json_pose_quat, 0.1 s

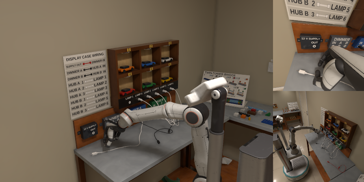R 689 186 44, 17 41 -90, 90 -43 -2, 7, tips 24 46 155, 25 87 157, 9 62 105, -14 57 94, -30 55 84. Base. Camera -479 896 835, 73 -62 -31, -66 -75 -4
{"arm": {"position": [0.689, 0.186, 0.044], "rotation": [0.129, -0.825, -0.518, -0.187], "gripper": 0.007, "thumb": [0.024, 0.046, 0.155], "index": [0.025, 0.087, 0.157], "middle": [0.009, 0.062, 0.105], "ring": [-0.014, 0.057, 0.094], "little": [-0.030, 0.055, 0.084]}, "base": [0.000, 0.000, 0.000]}

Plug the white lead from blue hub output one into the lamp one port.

{"arm": {"position": [0.685, 0.217, 0.036], "rotation": [0.152, -0.793, -0.553, -0.204], "gripper": 0.006, "little": [-0.030, 0.056, 0.084]}}
